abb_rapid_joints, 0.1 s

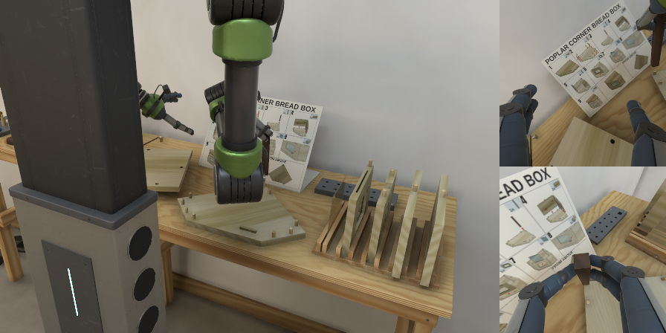R joints -35 0 112 -29 -60 153, 550 -69 197, 53 -50 -68, -69 -72 0, 13, tips 0 -15 145, 12 15 146, -12 16 146. L joints 22 -13 126 51 -102 8, 501 207 232, 86 -33 -40, -50 -67 -54, 126, tips 0 75 145, 12 -74 147, -12 -74 147. Torso joints 763. Base. Camera -595 -559 654, 82 39 -42, 44 -90 2
T_ROB_R: MoveAbsJ [-35.2,-0.2,111.9,-29.4,-60.3,153.2], vmax, fine, tool0;
T_ROB_R: g_MoveTo 13.1;
T_ROB_R: Set_thumb [0.0,-14.7,144.8];
T_ROB_R: Set_index [11.5,15.3,146.4];
T_ROB_R: Set_middle [-11.5,15.7,146.4];
T_ROB_L: MoveAbsJ [21.8,-12.7,126.1,50.7,-101.8,8.4], vmax, fine, tool0;
T_ROB_L: g_MoveTo 126.1;
T_ROB_L: Set_thumb [0.0,75.2,145.4];
T_ROB_L: Set_index [11.5,-74.1,146.5];
T_ROB_L: Set_middle [-11.5,-74.1,146.5];
Set_torso [762.9];
Set_base [0.0,0.0,0.0];

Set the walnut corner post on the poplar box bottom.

T_ROB_R: MoveAbsJ [-35.6,-0.6,109.7,-30.4,-58.3,155.3], vmax, fine, tool0;
T_ROB_R: g_MoveTo 0.0;
T_ROB_R: Set_thumb [0.0,0.0,138.2];
T_ROB_R: Set_index [11.5,2.9,141.2];
T_ROB_R: Set_middle [-11.5,2.9,141.5];
Set_base [0.0,0.1,0.0];
